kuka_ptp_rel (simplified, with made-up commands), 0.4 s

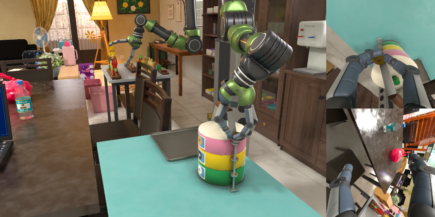R joints 12 -13 135 0 -109 0, 475 -304 1087, 79 -17 -59, 58 -12 80, 126, tips 0 -75 146, 12 74 147, -12 74 147. L joints 73 43 46 37 -104 71, 321 776 981, 0 0 -100, 76 -65 0, 8, tips 0 13 143, 12 -5 143, -12 -19 147. Torso joints 757. Base. Camera 696 1388 1288, -26 -91 -31, -96 28 -3

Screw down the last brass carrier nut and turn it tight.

L: GRIP(0.0)
L: SET_index({index_x 0.0, index_y -0.7, index_z 1.6})
